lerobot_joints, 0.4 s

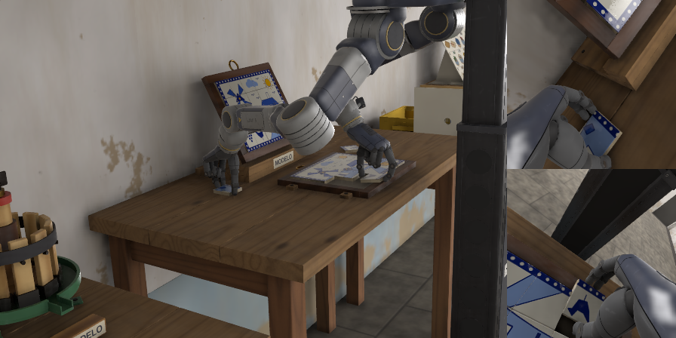R joints -2 63 -102 95 98 -76 -84, 156 54 33, 1 0 -100, -100 0 -1, 56, tips 14 9 125, 24 80 126, 6 80 126, -11 43 56, -22 42 51. L joints 78 58 -102 95 56 -45 0, 485 273 14, 1 0 -100, -92 39 -1, 62, tips 15 -6 124, 24 -83 126, 6 -82 125, -10 -40 66, -21 -39 60. Torso joints 637. Base. Camera -541 1540 522, 57 -77 -27, -81 -58 -5
{"right_j1.pos": -2.5, "right_j2.pos": 63.2, "right_j3.pos": -102.3, "right_j4.pos": 95.5, "right_j5.pos": 98.5, "right_j6.pos": -75.6, "right_j7.pos": -84.5, "right_grip.pos": 58, "right_thumb_x.pos": 14.4, "right_thumb_y.pos": 8.9, "right_thumb_z.pos": 124.5, "right_index_x.pos": 23.8, "right_index_y.pos": 79.8, "right_index_z.pos": 125.7, "right_middle_x.pos": 6.2, "right_middle_y.pos": 80.1, "right_middle_z.pos": 125.6, "right_ring_x.pos": -10.6, "right_ring_y.pos": 42.7, "right_ring_z.pos": 56.2, "right_little_x.pos": -22.0, "right_little_y.pos": 41.9, "right_little_z.pos": 51.0, "left_j1.pos": 77.7, "left_j2.pos": 57.5, "left_j3.pos": -102.3, "left_j4.pos": 95.0, "left_j5.pos": 56.1, "left_j6.pos": -44.8, "left_j7.pos": 0.0, "left_grip.pos": 64, "left_thumb_x.pos": 14.7, "left_thumb_y.pos": -6.1, "left_thumb_z.pos": 124.2, "left_index_x.pos": 24.0, "left_index_y.pos": -83.3, "left_index_z.pos": 125.8, "left_middle_x.pos": 6.3, "left_middle_y.pos": -82.0, "left_middle_z.pos": 125.2, "left_ring_x.pos": -9.6, "left_ring_y.pos": -40.1, "left_ring_z.pos": 65.6, "left_little_x.pos": -20.9, "left_little_y.pos": -38.8, "left_little_z.pos": 60.1, "t1.pos": 636.6, "forward.pos": 0.0, "left.pos": 0.0, "turn_left.pos": 0.0}

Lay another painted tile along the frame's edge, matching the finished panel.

{"right_j1.pos": -4.1, "right_j2.pos": 66.6, "right_j3.pos": -102.1, "right_j4.pos": 97.9, "right_j5.pos": 94.0, "right_j6.pos": -75.5, "right_j7.pos": -80.1, "right_grip.pos": 72, "right_thumb_x.pos": 15.4, "right_thumb_y.pos": 4.8, "right_thumb_z.pos": 124.6, "right_index_x.pos": 23.8, "right_index_y.pos": 88.7, "right_index_z.pos": 125.7, "right_middle_x.pos": 6.2, "right_middle_y.pos": 88.1, "right_middle_z.pos": 125.6, "right_ring_x.pos": -10.4, "right_ring_y.pos": 40.7, "right_ring_z.pos": 64.2, "right_little_x.pos": -21.3, "right_little_y.pos": 39.3, "right_little_z.pos": 58.4, "left_j1.pos": 77.5, "left_j2.pos": 57.3, "left_j3.pos": -102.5, "left_j4.pos": 94.4, "left_j5.pos": 56.1, "left_j6.pos": -44.7, "left_j7.pos": -0.2, "left_grip.pos": 40, "left_thumb_x.pos": 16.5, "left_thumb_y.pos": -33.2, "left_thumb_z.pos": 121.4, "left_index_x.pos": 22.2, "left_index_y.pos": -70.5, "left_index_z.pos": 124.9, "left_middle_x.pos": 6.2, "left_middle_y.pos": -70.8, "left_middle_z.pos": 123.2, "left_ring_x.pos": -9.6, "left_ring_y.pos": -40.1, "left_ring_z.pos": 62.6, "left_little_x.pos": -21.0, "left_little_y.pos": -38.8, "left_little_z.pos": 56.9, "t1.pos": 636.2, "forward.pos": 0.0, "left.pos": 0.0, "turn_left.pos": 0.0}
